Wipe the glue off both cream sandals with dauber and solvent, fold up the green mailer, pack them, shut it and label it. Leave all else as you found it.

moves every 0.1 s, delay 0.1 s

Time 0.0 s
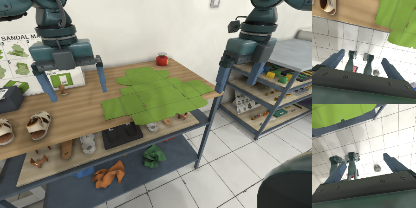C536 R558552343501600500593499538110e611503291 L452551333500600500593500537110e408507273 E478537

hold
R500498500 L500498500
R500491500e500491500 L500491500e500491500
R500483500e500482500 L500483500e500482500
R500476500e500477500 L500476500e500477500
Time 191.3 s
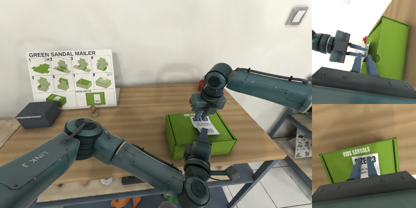C538 R545602359497598520599501512017e602544298 L541595334539510591501599489016e453573312 E504538

L475501489490501498484e474496504
L478506496490501498500
L486511499492501499500
L493514501496500500500
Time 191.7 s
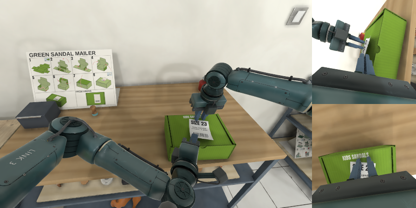C538 R545602360497598521599501512018e602544298 L534597333541520589503597477000e443572313 E504538

L498513501
hold
hold
hold
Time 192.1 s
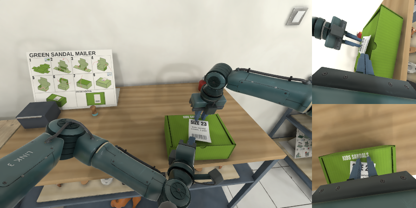C538 R545602360497598521599501512018e602544298 L534599333541520589503597477000e443573313 E504538

L499502501499499501514
L499498500
L500495500
L500497500
hold
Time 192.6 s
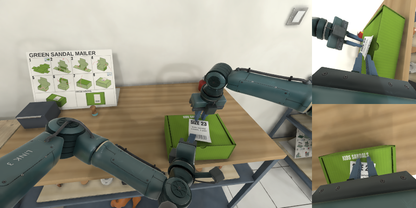C538 R545602360497598521599501512018e602544298 L533597333540521589502597476014e443572313 E504538

hold
L500500501
hold
hold
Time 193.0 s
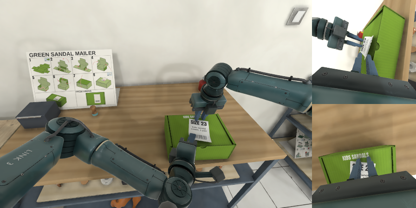C538 R545602360497598521599501512018e602544298 L533597333540521589503597476014e443572313 E504538

hold
hold
L501500502
hold
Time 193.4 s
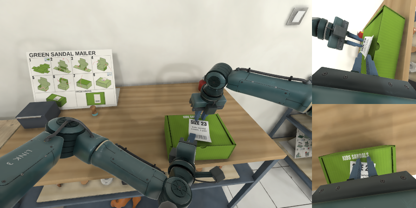C538 R545602360497598521599501512018e602544298 L533597333540521589503597476014e443572313 E504538

hold
hold
L503501502501505500500
L506501503501510500500
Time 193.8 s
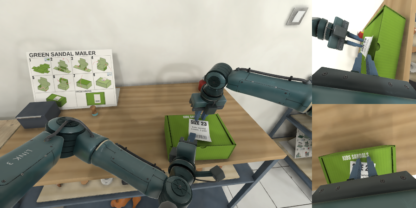C538 R545602360497598521599501512018e602544298 L534597333543520588502597477014e442571314 E504538

L506500504501512500500
L506500504501512500500
L506500504501512501500
L506501503501512501500
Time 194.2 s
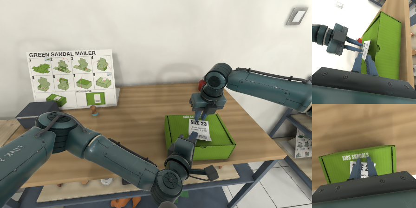C538 R545602360497598521599501512018e602544298 L536597334556519581498598478014e436567315 E504538

L504500502501508500500
hold
hold
L500501501500500500486
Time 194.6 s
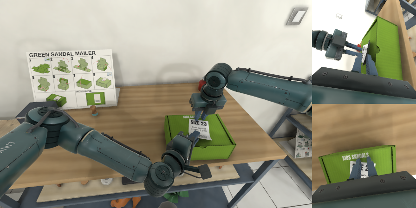C538 R545602360497598521599501512018e602544298 L538597335563518575496598480014e434565315 E504538

hold
hold
hold
hold
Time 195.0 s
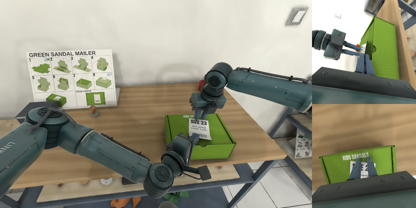C538 R545602360497598521599500512018e602544298 L537598334563520575495598478002e434565315 E504538

L501496503
hold
hold
L501499503
R502505498499500499540 L501501503
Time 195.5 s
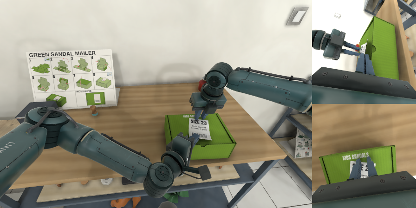C538 R545602360497598522599500512018e602544298 L537598334563520575495597478002e434565315 E504538

R501500498499500499540 L501501503
R499493498498501500540
R498491495495503501540
R498494491492506501540
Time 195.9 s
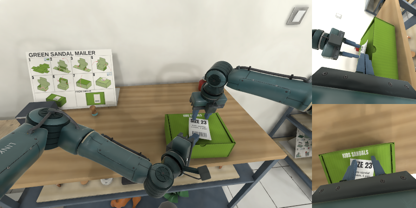C538 R545600359498598518600501510051e602543298 L537598335563518575496598480000e434566315 E504538

R497499488490509500540
R495501486488511500534
R495501485487511500500
R496501485487510500500
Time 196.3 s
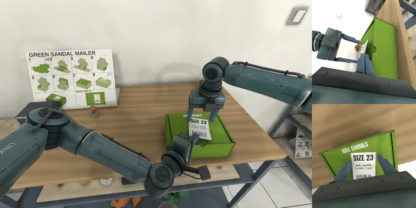C538 R544600353499600502600501494087e598543300 L537598335563518575496598480000e434566315 E504538

R495501486488510501500
R495501487489510501500
R497501492493506500500
R499500497
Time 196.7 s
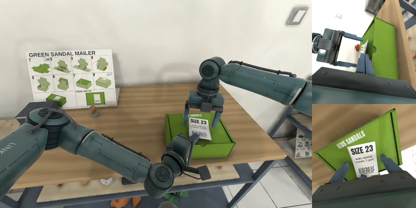C538 R542600348498599487598500482094e595544301 L537598335563518575496598480000e434566315 E504538

hold
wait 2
R500501500
R500504500
R501508500
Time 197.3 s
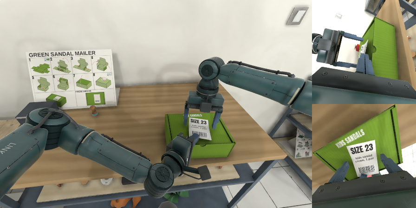C538 R542601348498599487598500482094e595545301 L537598335563518576496598480000e434566315 E504538

R501510500
R500509500
R500506500
R500506500 L500501500
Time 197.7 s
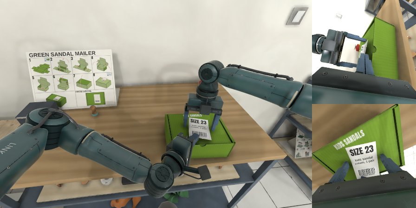C538 R542603348497599487598500482093e596546302 L537598335563518576496598480000e434566315 E504538

hold
hold
L500496501
L501492502
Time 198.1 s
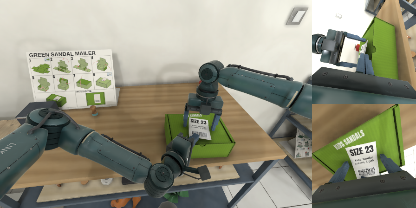C538 R542603348497599487598500482093e596546302 L537598335563518576496598480000e434565315 E504538

L501490503500499500500
L501491504
L501490505501500500500
L501491505502500500500
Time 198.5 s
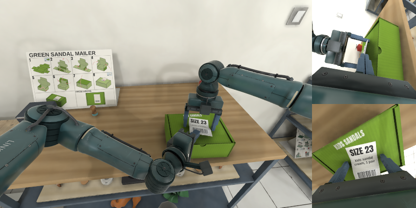C538 R542603348497599487598500482093e596546301 L538594337563518576496598480000e434563316 E504538

L500493503
hold
L500500501
L500501501
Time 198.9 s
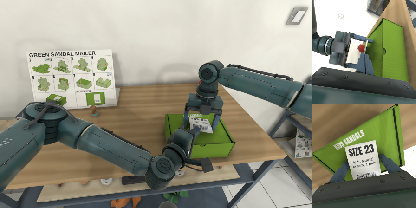C538 R542603348497599487598500482093e596546302 L538592337562517576496598482000e434562316 E504538

R500504501
R500493506501499499500
R501480513504498499500e496487503 L500500501
R502470520509497498500e497480502 L500494500504500499500
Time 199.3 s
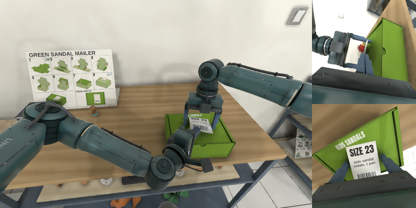C538 R542599351498599489599500483094e595543302 L538592337562517576496598481000e434562315 E504538

R505468524513495498460 L502489500508499498500
R508474526514492498460 L506488501507494499500
R511482526514490499460 L510489502504489499500
R513488527514489499460 L513490501502486499500
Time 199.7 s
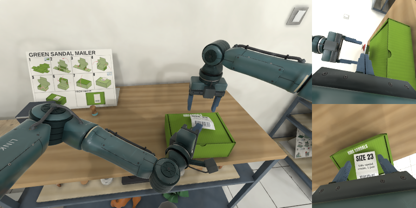C538 R545588361500600509600500494070e596537301 L540587337556509582499600490000e440564316 E504538

R513491525513489500460 L513492500501485500500
R508495516508493500460 L508495500501490500500
R503499505503498500466
hold
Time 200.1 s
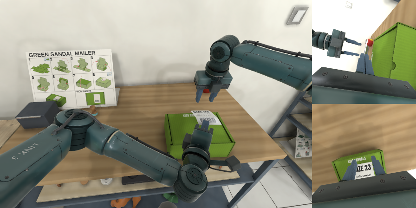C538 R549586369499598521600500504034e598537300 L544585338544507590501600491000e450567315 E504538

hold
R500500500
hold
hold
hold
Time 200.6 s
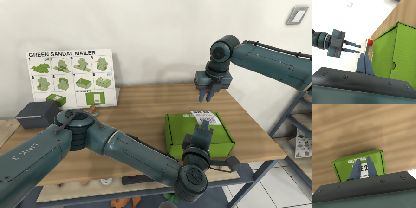C538 R549586368499598521600500504018e598537300 L544585338544507590501600491000e450567315 E504538

hold
L500500499
hold
L500500499
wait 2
R492513484 L500509500
R486526470 L500518500e502505498
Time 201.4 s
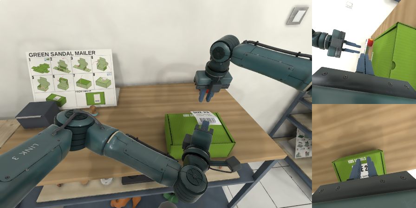C538 R548586368499598521600500504018e599538299 L544585337544507590501600492000e450567314 E504538

R488534472 L500519500
R495533484e505510497 L500515500
R498528493499500500500e501509499 L500514500
R500518499 L500513500
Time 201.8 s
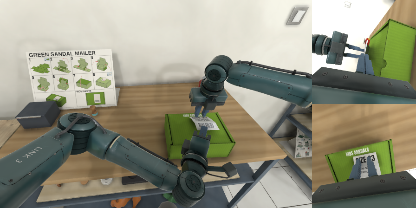C538 R544600358499598521600500504018e602543298 L543593337544507590501600491000e451570313 E504538

R500510500
L500503499
hold
hold
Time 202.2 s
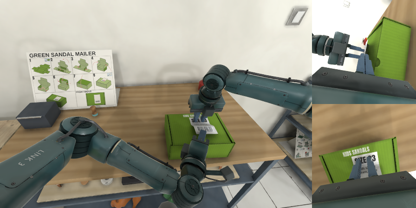C538 R544603358499598521600500504018e602545298 L544596337544507590501600491000e451571313 E504538

L500500501500500501516
hold
hold
hold
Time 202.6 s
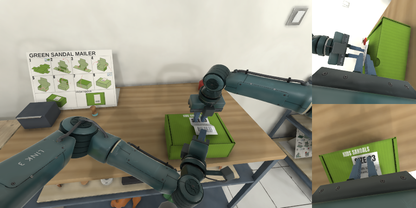C538 R544603358499598521600500504018e602545298 L544596337544508590500600492016e451571313 E504538

hold
hold
L496500492
L492499484
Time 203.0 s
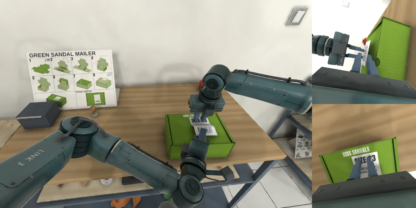C538 R544603358499598521600500504018e602545298 L543596337544507590500600492016e451571313 E504538

L487499482498499500500
L484499486496499499500
L476499496491500499500
L470500504487500500484
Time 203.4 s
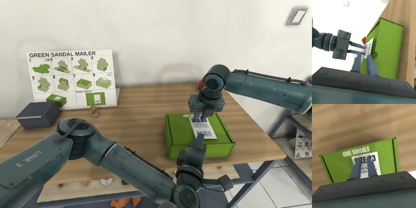C538 R544603358499598521600500504018e602545298 L537595330543511589501599487016e445572313 E504538

L478505506490500500500
L492511502
L500514500
L500513501
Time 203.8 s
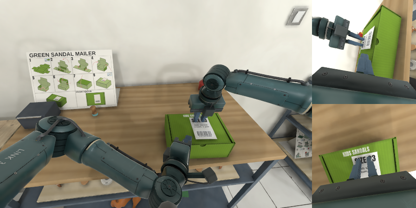C538 R544603358499598521600500504018e602545298 L530598332544521587501597476000e438572313 E504538

L500508501
hold
hold
R500504499
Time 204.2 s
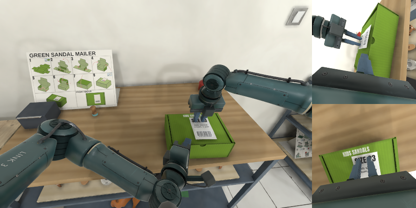C538 R544603358499598521600500504018e602545298 L530600332544520588501597477000e438573312 E504538

R501504497
R501504488
R501504478
R501505473 L500504501
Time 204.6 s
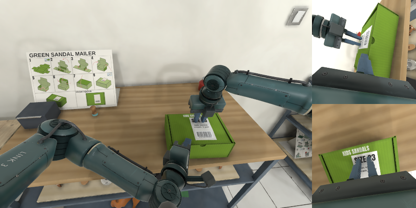C538 R544603355499598522600500504018e604545296 L530600332544520588501597477000e438573312 E504538

R502505472
R502504472
R502504472
R502504473e509498492
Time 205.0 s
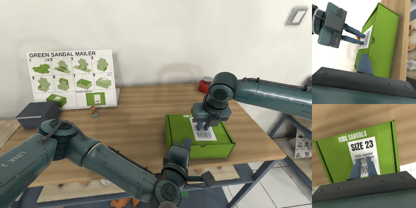C538 R545603344499598522600500504018e610545292 L530600332544520588501597477000e438573312 E504538

R501504474499500500532
R501504483
R501504493
R502504498498500499500
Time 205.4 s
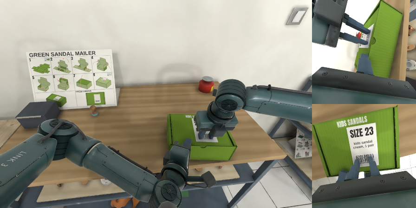C538 R545602336498597522600501504036e612544290 L530600331544520587501597477000e438573313 E504538

hold
hold
R502503502
R501503510
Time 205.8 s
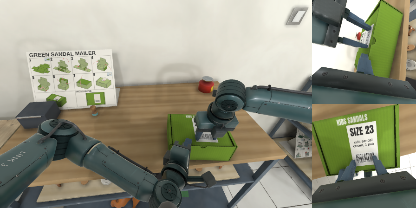C538 R545603336499598521600500504050e612544290 L530600331544520587501597477000e438573313 E504538

R501503519
R500503525
R499503526
R499503526
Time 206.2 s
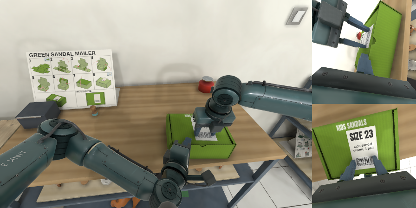C538 R544603343499598520600500505050e608544293 L530599332544520588501597477000e438573313 E504538

R500503526
R500503525
R500503526
R500503525e489498508
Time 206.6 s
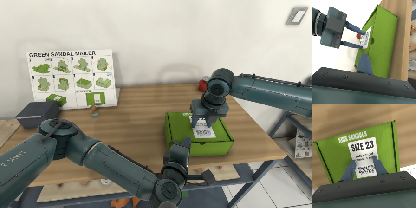C538 R544602353499598520600500505050e604545297 L530599333543520588502597477000e438573313 E504538

R500503523 Le501498501
R500503516501500500500
hold
hold
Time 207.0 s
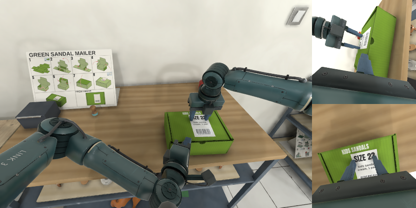C538 R544602360499598520600500504050e600543299 L530599332543520588502597477000e438572313 E504538

hold
R506483501500500500520 L495493497
R514466499 L489482496498500501540
R529465495 L482476498500500500540
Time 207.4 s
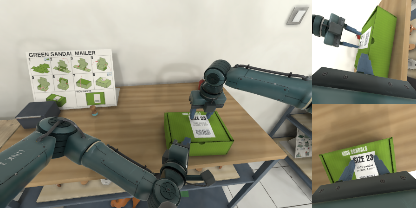C538 R547595360499598520600500504065e602540297 L528596331543521588501597476000e436570313 E504538

R544479492 L478480499500500500540
R552488492 L475484503500500500540
R552490491 L474487504500500500540
R552489491 L473488503500500500540
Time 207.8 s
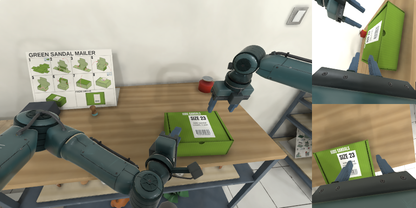C538 R567588356499598521600500504070e615539287 L517589332544521587501597476035e425565313 E504538

R552489492e523495472 L473488503500500500535e467494491
R552490492500500500500 L472488504e465498487
R548490492 L474490503e467500485
R530494495 L484493502e480500490
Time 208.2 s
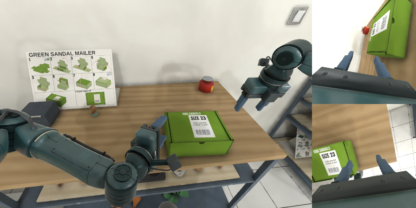C538 R589583353499598521600500505070e624537275 L506583333544521587501597476070e410562308 E504538

R511498498
hold
hold
hold
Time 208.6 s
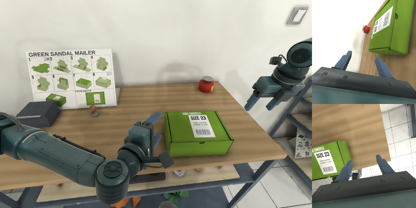C538 R592583352499598521600500504070e625537274 L504582333544521587501597476070e409562307 E504538

hold
hold
hold
hold
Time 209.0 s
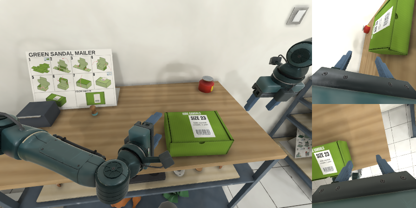C538 R592583352499598521600500504070e625537274 L504582333544521587501597476070e409562307 E504538

hold
hold
hold
hold
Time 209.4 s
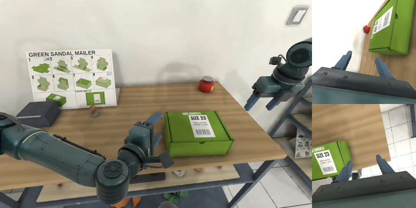C538 R592583352499598521600500504070e625537274 L504582333544521587501597476070e409562307 E504538

done
